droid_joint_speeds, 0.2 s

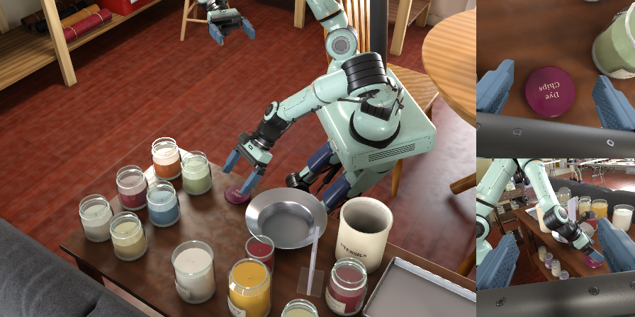R joints 20 15 18 97 57 92 57, 319 -67 350, -21 97 -7, 97 22 7, 94. L joints 49 23 54 133 58 -47 115, 385 257 69, 61 23 -76, 35 -94 0, 94. Torso joints 273. Camera 546 1302 1090, -12 -74 -66, -98 18 -3

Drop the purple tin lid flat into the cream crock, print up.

[0.00, 0.00, 0.00, -0.01, 0.00, 0.00, 0.00, 0.00, -0.08, 0.41, -0.16, 0.00, -0.41, -0.27, 0.20, 0.00, 0.000]
